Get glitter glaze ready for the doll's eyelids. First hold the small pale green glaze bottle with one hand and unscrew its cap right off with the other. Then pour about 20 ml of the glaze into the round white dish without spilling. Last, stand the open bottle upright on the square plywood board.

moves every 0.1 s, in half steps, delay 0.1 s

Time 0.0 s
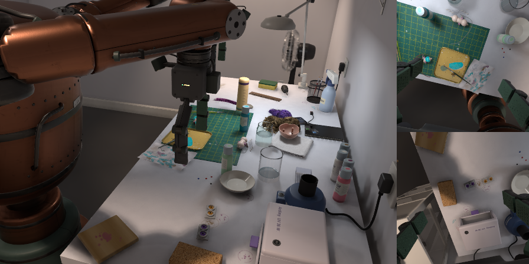C528 R502588399500600500527500596138e441527337 L520578512500600500473500404138e461526579

hold
R500500502500504500500 L500502498
R501500506500510500500 L499506496497502496500
R504504512500522500500 L499514492495504493500
R507506521500536500500 L498522488492506489500
R510508529500554500500 L499532482490510485500
R514510538500570500500 L501540478487512482500
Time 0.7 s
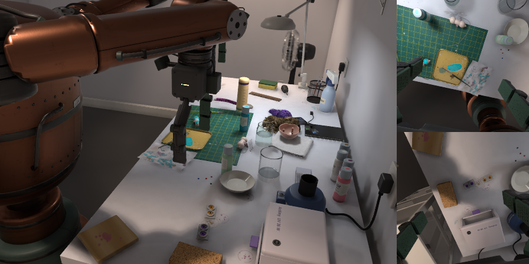C528 R502589401500600500536500593138e442527338 L520580511503600498471499404138e460527580

R517514546500586500500 L500550472485514478500
R519516552500598500500 L500554470484516474497
R522518557500610498500 L499556468482516472500
R525518559500620498496 L499558468482516472492
R525518559500626498500e528496553 L499558466482516472500
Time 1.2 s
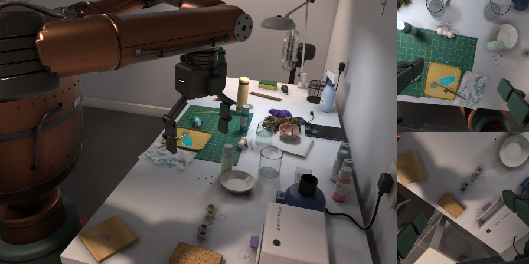C528 R506591410499600500582500557138e447527346 L520589506517598488462495408135e454529585

R525518561500630500489e526494557 L499558466482518472490
R523518561500632500500e524494557 L497558466482518472500
R523518563500634498489e525496559 L497558466480518473490
R523520561500636498500e523498559 L497560466480518473500
R525522561500636498489 L499560466480518473490
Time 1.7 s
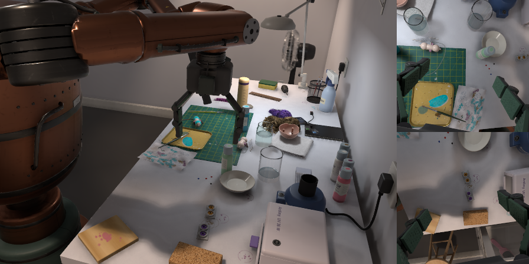C528 R511595422499600500596501472123e453526358 L520601500532591474450493414119e447530590

R525518561502636498500 L499558466482516472500
R523518561500634498489 L497558466482516472491
R523520561500634498500 L497558466482516472500
R525520563500634500490 L497558466480518473491
R525518563500636500500 L497560466480518473500
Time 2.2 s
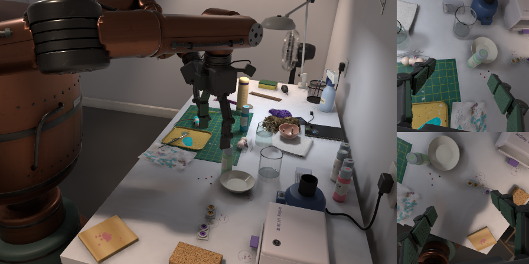C528 R516599434500600500535500406106e457527370 L520613493545579459439493421103e444536593

R525518561500636498489 L495560466480518473490
R523518561500636498500 L495558466482518472500
R525520561500634498489 L496554468482516474490
R523520561502634498500 L496550470484516476500
R523518561500634498490 L498546474485514478494
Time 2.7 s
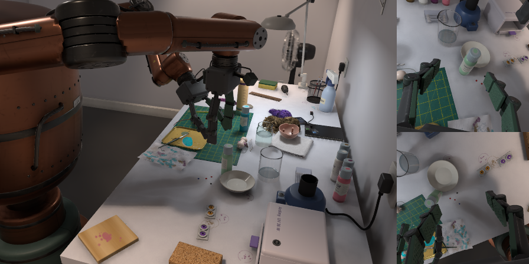C528 R521603446499600499445499417088e460529385 L520625486552564444429495430086e443551595

R523518559500634498500 L499540478487512480500
R522516557500632500489 L499532482490510483500e476586499
R522518553500628498500 L498524486492506487500
R519516552500622498489 L499516490495504491500
R519514546500614498500 L499512494
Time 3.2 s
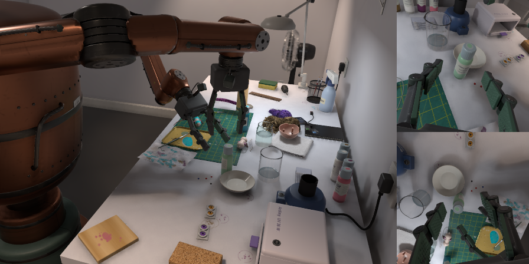C528 R525607458499600500400499493070e461533401 L520632482555552434423499436080e439570596

R516512542502604498495
R513510537502590498500
R510510529500576500500
R509508521500558500500
R506504515500540500500
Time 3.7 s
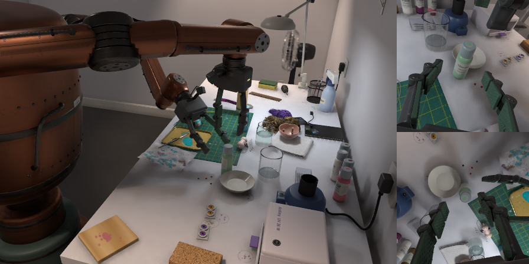C528 R529610467500600500419500559062e460538413 L520634481555550433423500436080e437574595

R503502510500524498500
hold
hold
hold
hold
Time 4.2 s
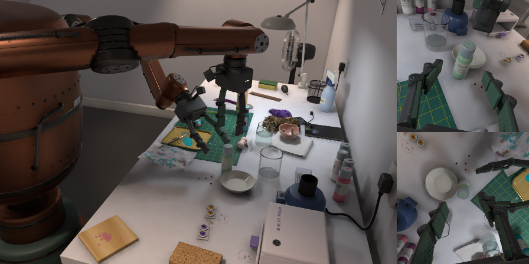C528 R529610469500600500432500573062e459540418 L520634481555550433423500436080e437574595

R500510500 L507506489
R500520500500500500495 L513514478500502500490
R500538500500502500500 L525526466
R500550498500502500491 L532534457500500500484
R498558498 L538538452
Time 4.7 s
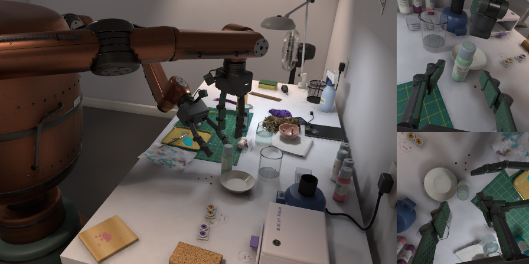C528 R530614469500600500432500573055e459542418 L522637478555550433422500437068e440576593

R498562498500502500495 L536536453500500500491
R498560500 L529530460
R498554500 L522524471500500500460
R498542500 L512514482500500500460
R500528500500502500460 L505506491500500500460
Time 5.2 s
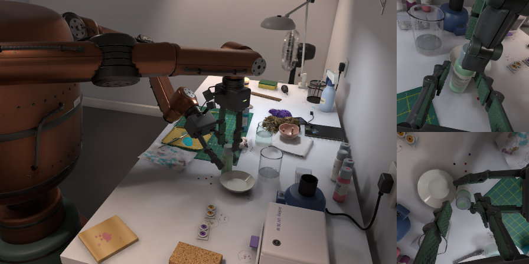C528 R529626469500600500433500574048e459549419 L529643470555550433422500437047e447585586

R500516498500502500460 L502500498500500500460
R498508500500500500460 L500500500500500500465
R498502500500500500463
R500500498
hold
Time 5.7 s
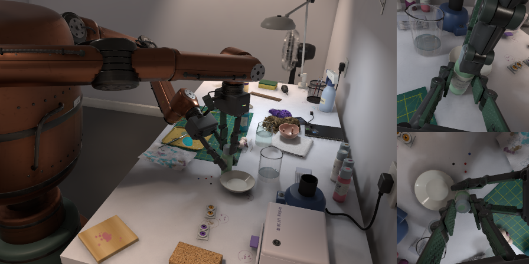C528 R529629469500600500433500575029e459551419 L529644469555550433422500437033e448586585

hold
hold
hold
hold
R500500498500480500500
R500500498500456500500 L500500500500502500500
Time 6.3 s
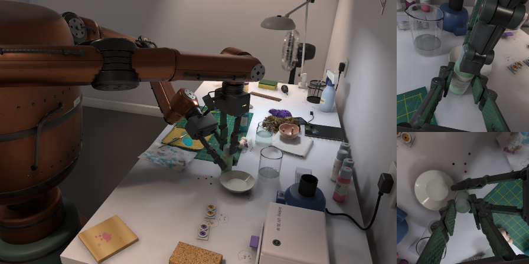C528 R529629469500600500433500574028e459552419 L529644469555550433422500437033e448586585

R500500498500420500500 L500500500500504500500
R500500498500390500500 L500500500500508500500
R500500498500368498500 L498500500500512500500
R500500498500358498500 L498500502500514500500
R500500498500354498500 L498500502500516500500
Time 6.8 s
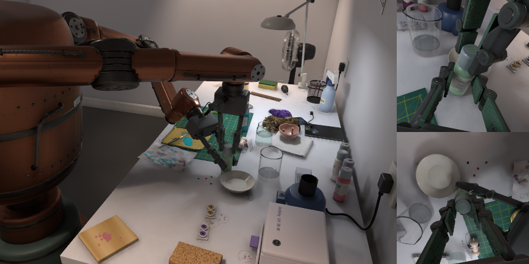C528 R529628469500600500402500522028e459552419 L529644469552550431420500440032e448585585

R502500498500354500500 L498500502500516500500
R502500498500354500500 L498500502500518500500
R500500498498354500500 L498500500500520500500
R500500498500354498500 L498500500500520500500
R500500498500354498500 L498500500500520500500
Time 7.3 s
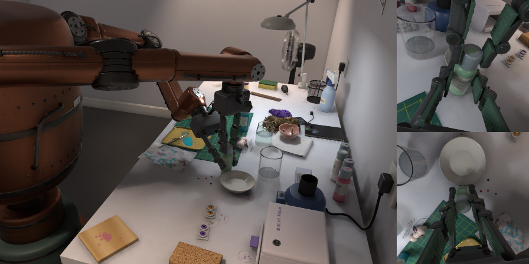C528 R529628469500600500429500430028e459552419 L529644469544550425413500450032e451580585

R500500498500354500500 L498500500502520500500
R500500498498356500500 L498500502502520500500
R500500498498356500500 L498500502500520500500
R500500498498354500500 L498500502500520500500
R499500496500354500500 L500500502502520500500
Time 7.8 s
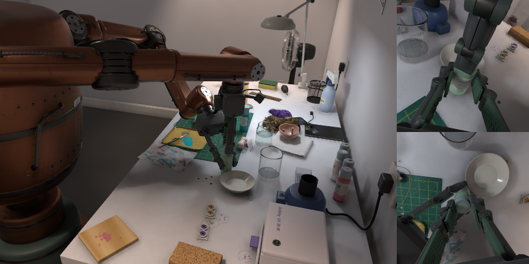C528 R529628469500600500521500402028e459552419 L529644469533549419407500462032e455575584

R499500496500354500500 L500500502502520500500
R499500496500354500500 L500500502502518500500
R499500496498354498500 L500500502500518500500
R500500498498354498500 L498500502500518500500
R500500498498354498500 L498500502500520500500
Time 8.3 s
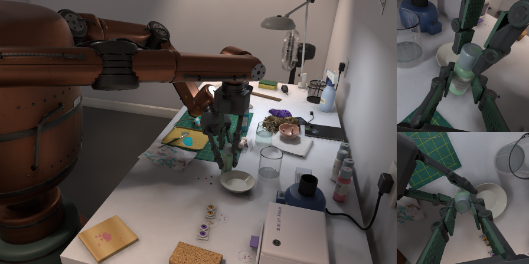C528 R529628469500600501594500465028e459552418 L529644469522550416403500475032e460571581

R499500496498354500500 L500500502502520500500
R499500496498356500500 L500500502502520500500
R499500496500356500500 L500500502502518500500
R499500496500354500500 L498500502500518500500
R499500496498354500500 L498500502500516500500
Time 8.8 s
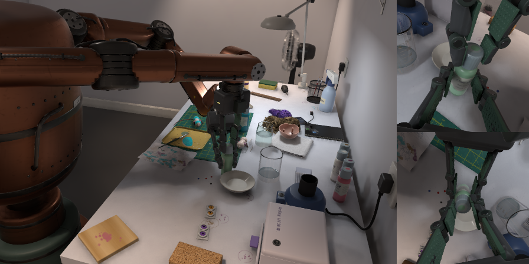C528 R529628469500600501580500559028e459552418 L529644469510550414401500488032e464569578

R499500496498356498500 L498500502500516500500
R500500498498362498500 L498500502500514500500
R499500496500372500500 L500500502500512500500
R499500496498396500500
R499498496498422500500 L500500502500506500500
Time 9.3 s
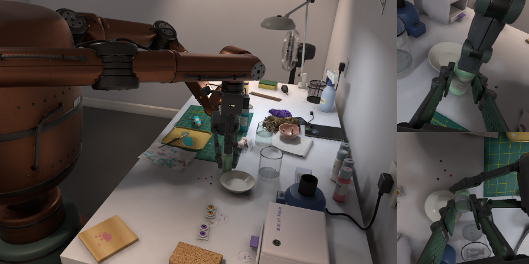C528 R529628469500600501498499600028e459552418 L529644469502550413400500498032e467569575

R500494498498452500500
R500488498
R500484498
R500482498
hold
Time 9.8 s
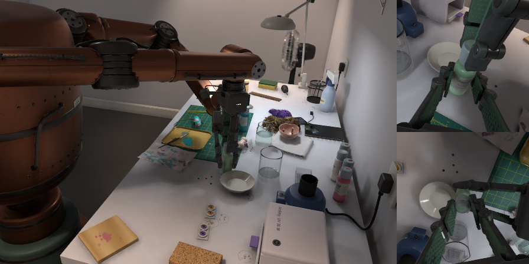C528 R529626469500600500471500596028e459552419 L529644469500550413400500500032e468569574

hold
hold
hold
R498490500500502500500
R499482496500506500500
R501478480500520500500
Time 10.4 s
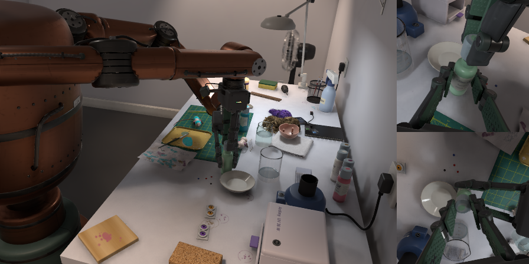C528 R529625469500600500471500596028e459551419 L529644470500549413400500500032e468569574

R502484459500538500500 L498498498
R503494437502564500500e517470419 L498490500
R502504425502586500500 L496476501
R500510417502604500500 L497452505
R500512417500614502500 L495434505501498504500
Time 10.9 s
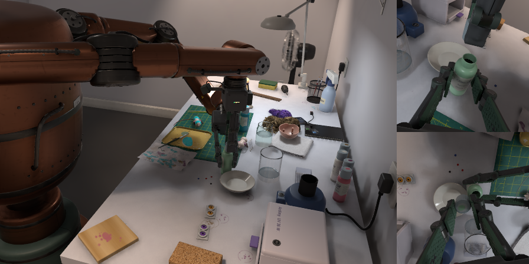C528 R530622461500600500500500600028e461546408 L529643470500550413400500500032e468568575

R502514417500620502500 L494436499502496516500
R502514417500622502500 L490452487504492532500
R503522419500622500500 L491476477506488544500
R501530423500622500500 L490496471509486549500
R502544431500622500500 L492506469509486549500
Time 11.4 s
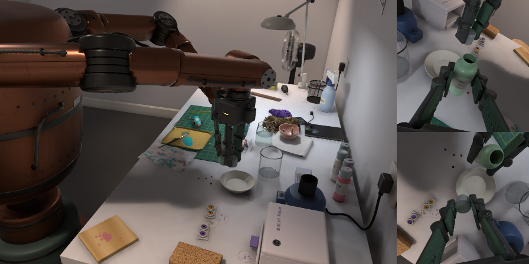C528 R531625445500600500573500569028e462544393 L528632469497551414401487496032e468560575

R501554439498622500500 L491510467509486549500
R501562447498622500500 L493512467509486549500
R499568454498618500500 L491514467509486551500
R501566464500606498500 L492514469509486551500
R500566472500590500500 L492512469509486549500
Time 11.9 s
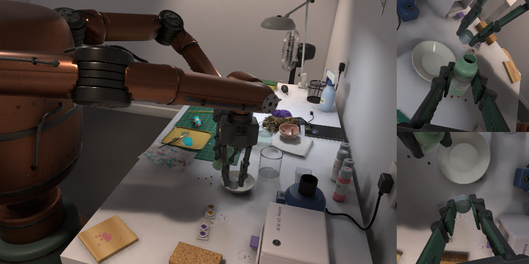C528 R531636433500600500600500492028e462548385 L526635462487553416412454485032e475558568

R502560484500564498500 L492512469507486548500
R499554492500540500500 L492512471506486546500
R500540498500520498500 L492510473506488542500
R500528498500510500524 L495508477507490535500
L495506482506492527500
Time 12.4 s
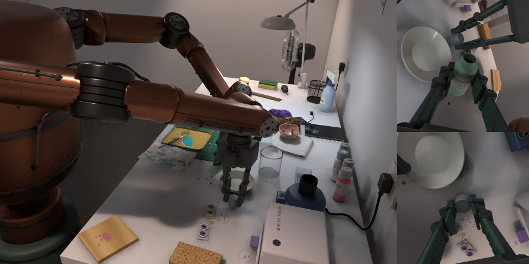C528 R531648429500600500587500450028e462554384 L525637456477551417434430475032e481559560

L496504486503494518500
L497502494501496510500
hold
L498500498500500502500
hold
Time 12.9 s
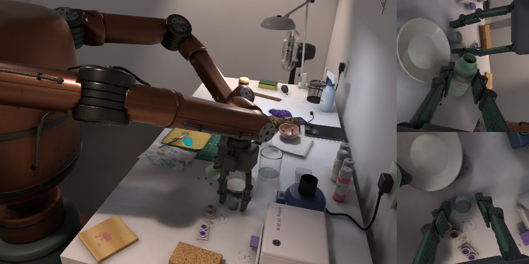C528 R531650429500600500586500449053e462556385 L524638454474550418445422470032e482560556

hold
L500498500
hold
hold
hold
R498476500 L498500498503496506500
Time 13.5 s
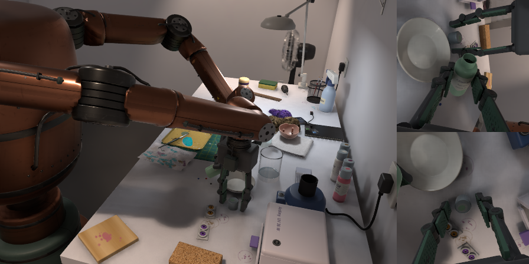C528 R531650429500600500586500449053e462556385 L524638454473550418445422471032e483560556

R498450500500502500523 L497500496504492514500
R500414500500516500500e500438484 L495498495508484525500
R498390500500532500540e500420484 L495498493511480535500
R500374498500554500540 L495502493514474542500
R498368500500572500540 L497502490514474544500
